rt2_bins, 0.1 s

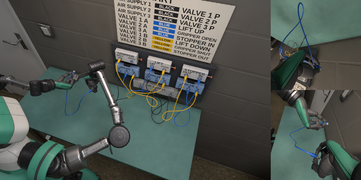R 478 -186 263, -23 -18 -96, 50 82 -28, 1, tips 18 35 106, 19 57 108, 6 44 63, -10 42 56, -22 41 51. L 525 -26 289, 100 1 0, -1 59 81, 0, tips 15 -40 124, 24 -60 126, 6 -51 124, -10 -43 56, -22 -42 51. Base. Camera -19 -619 1104, 56 21 -80, 34 -94 -1

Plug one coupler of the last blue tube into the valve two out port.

0 127 123 132 127 129 130 255 128 128 128 128 128 128 128 128 128 128 128 128 128 128 128 128 128 128 128 128 128 255 128 128 128 128 128 128 128 128 128 128 128 128 128 128 128 128 128 128
